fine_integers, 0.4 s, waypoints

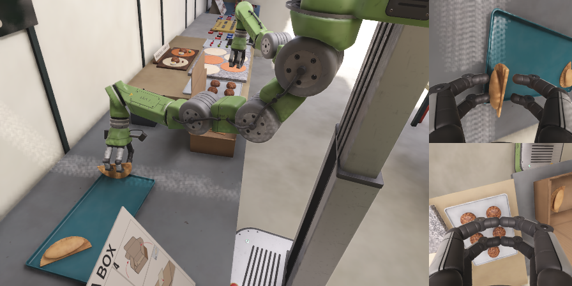R 403 -545 194, 0 14 -99, 2 99 14, 0, tips 19 -7 130, 18 6 131, -18 6 130, -18 -7 130. L 598 182 46, -9 34 -94, -23 91 35, 35, tips 19 26 131, 18 -25 130, -18 -26 131, -18 25 130. Base. Camera 95 776 697, 23 -78 -58, -94 -32 7
40256,-54460,19416,-350,-31320,-2145,0,1863,-737,12991,1842,561,13052,-1842,601,12987,-1842,-691,12971,59776,18218,4646,3699,-30250,-5478,3523,1868,2581,13080,1842,-2542,13039,-1842,-2558,13056,-1842,2532,13026,0,0,0

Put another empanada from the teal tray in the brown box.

40286,-54473,19377,-351,-31307,-2140,0,1864,-587,12945,1842,335,12901,-1842,343,12874,-1842,-491,12869,59778,18100,3366,3791,-31135,-914,2963,1868,2305,12977,1842,-2290,12936,-1842,-2319,12954,-1842,2329,13026,0,-6,2
